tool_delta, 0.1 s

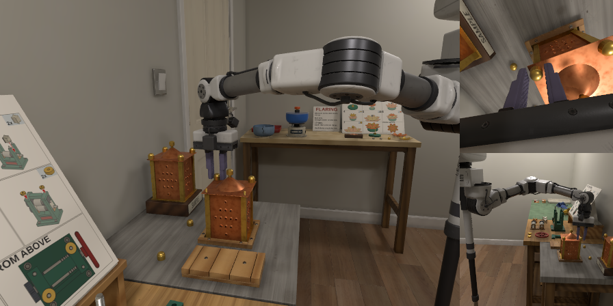R -39 244 786, 2 100 0, 93 -2 -38, 24. Base. Camera 1188, 0 23 97, 100 2 0

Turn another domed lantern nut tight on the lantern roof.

R500500500501500439500 B500500500
